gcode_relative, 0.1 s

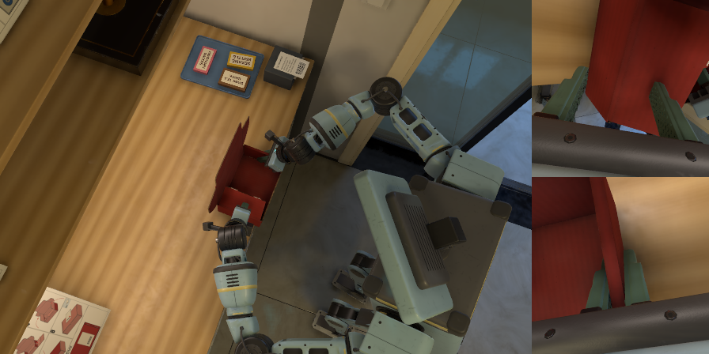R 606 -163 27, 57 8 -82, 14 -99 0, 9. L 557 73 95, 14 -53 -84, 13 -83 54, 66. Base. Camera 392 440 1591, 10 -33 -94, -88 -47 7

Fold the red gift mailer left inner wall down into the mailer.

T1 G91 G1 X0.0 Y0.0 Z0.0 A0.0 B0.0 C0.0 S0.0
T2 G91 G1 X1.7 Y-6.5 Z-4.0 A1.1 B0.3 C0.0 S66.0
